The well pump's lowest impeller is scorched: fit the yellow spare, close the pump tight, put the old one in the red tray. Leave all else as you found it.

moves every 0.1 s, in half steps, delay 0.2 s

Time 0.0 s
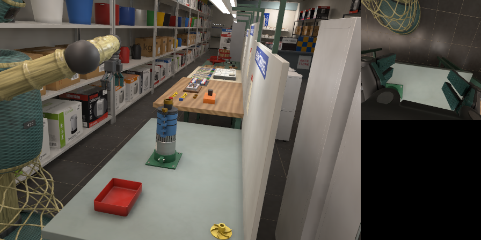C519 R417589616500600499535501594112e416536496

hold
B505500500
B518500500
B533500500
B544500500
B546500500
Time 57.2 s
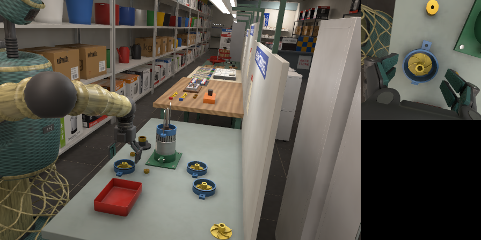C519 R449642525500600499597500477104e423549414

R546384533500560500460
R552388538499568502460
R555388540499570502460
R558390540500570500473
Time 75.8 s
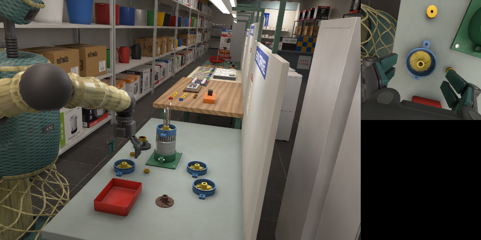C519 R449639524501600499598499479107e421545414

R501556503
R500548500
R498530499
R500514500
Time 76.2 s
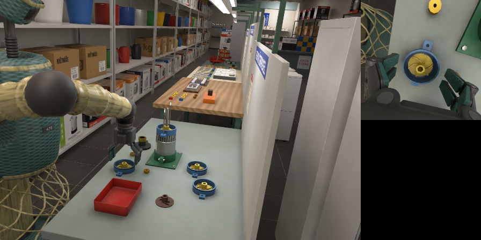C519 R449648525500600499598500480102e423550415

R500506500501500498473
R500502500
hold
hold
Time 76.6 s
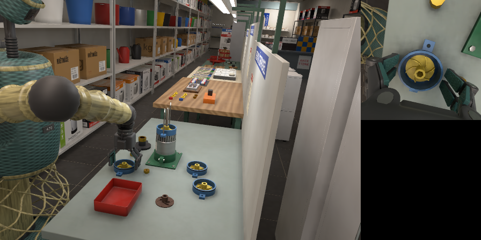C519 R449652525500600500598500480099e424552415

R500498500
R500486500
R500470500e493490496
R503442504e487472495
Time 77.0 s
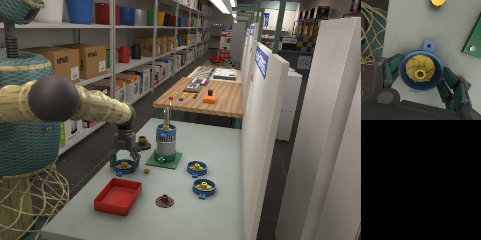C519 R449652524500600500598500480089e424552415

R506416506e483458502
R513398510e480448503
R517390514e482448508
R522388517e485448514
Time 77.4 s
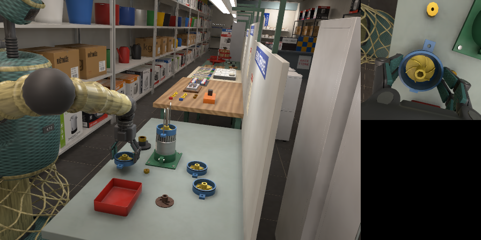C519 R450640525501600500598499480089e421546414

R526388519e487450518
R526390519498500499500e490454522
R528390520
R531390522
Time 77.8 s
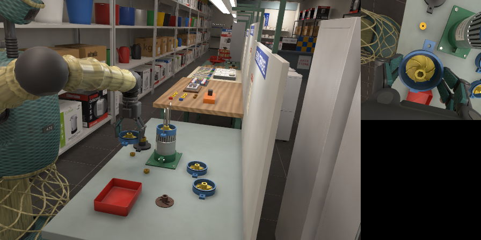C519 R454616528500600500598500480089e418534416

R536392525
R546400533
R557412541500502500500
R572434552
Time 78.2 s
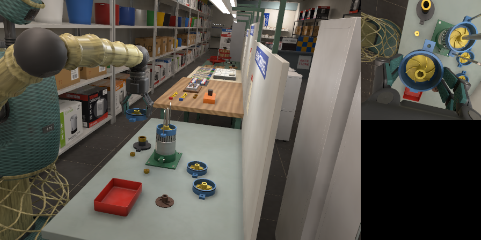C519 R461591533500600499598499480089e416524422

R584458559
R589480562
R584498559
R565514544
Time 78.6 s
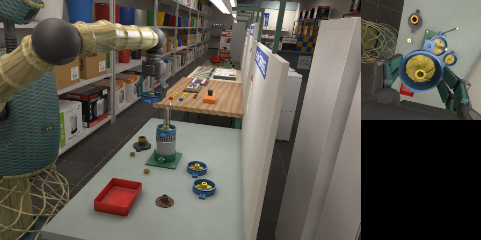C519 R476576544499600499598500480089e421520437

R542524528
R519530511
R505530503
R500518500
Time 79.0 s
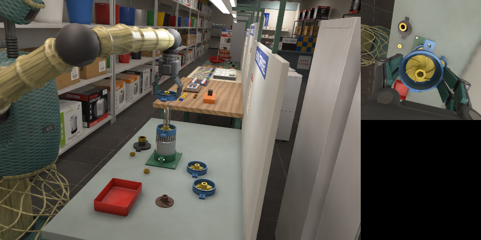C519 R490577554500600499598500479089e428523451

hold
hold
hold
R500500500
R500502500
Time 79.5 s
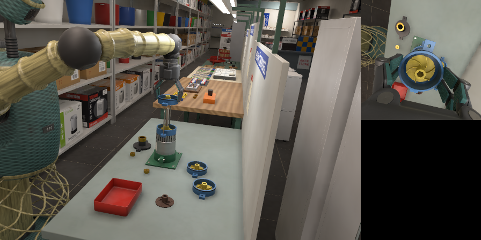C519 R491581554501600499598499479089e429524451

hold
hold
hold
R499508497
R499520497
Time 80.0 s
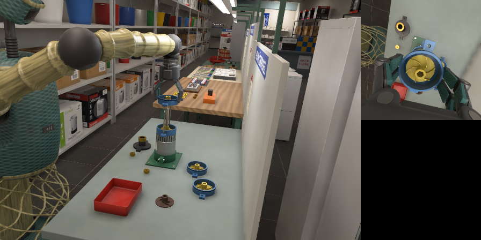C519 R491582554500600499598499479089e429525451

R499530497
R500536500
R500544500
R500552500
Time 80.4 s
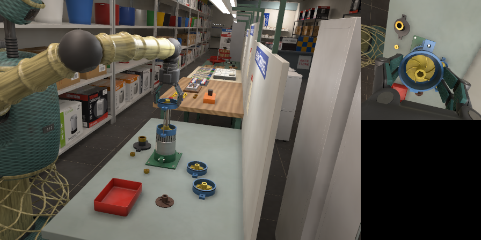C519 R491587554500600499598499479089e430526450

R500564500
R500572500
R500566500
R498554499
